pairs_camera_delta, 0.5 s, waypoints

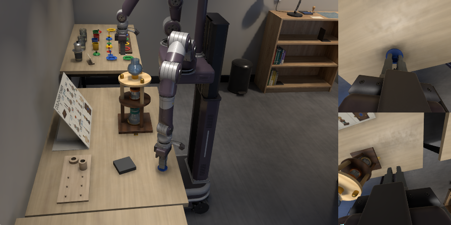R -286 -372 1999, -6 85 52, -11 -53 84, 13. L -32 263 1627, -6 85 53, 36 -47 80, 16. Base. Camera 1103, 6 -85 -52

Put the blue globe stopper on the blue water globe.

R: position x=+0 y=+0 z=+0 | L: position x=-31 y=-191 z=-6 rotation rx=-0.1 ry=+0.0 rz=-0.1 grip=-7 | base forward=+0 left=+0 turn_left=+0.0
